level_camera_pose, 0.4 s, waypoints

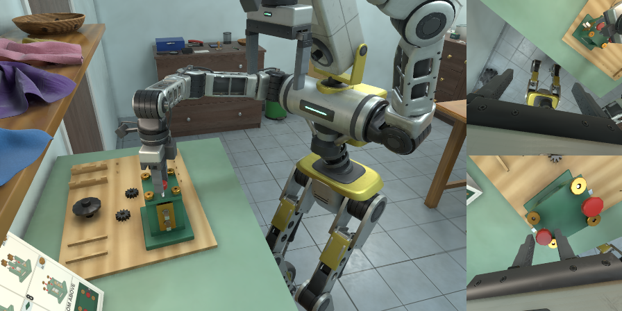R -180 473 660, 0 100 0, 6 0 100, 38. L 76 181 597, 0 100 0, -64 0 77, 110. Base. Camera 1486, 0 51 86, 100 0 0
R455618415500600500506500600038 L519545399500600500436500577110 B500500500

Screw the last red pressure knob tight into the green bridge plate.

R455618415500600500441500581000
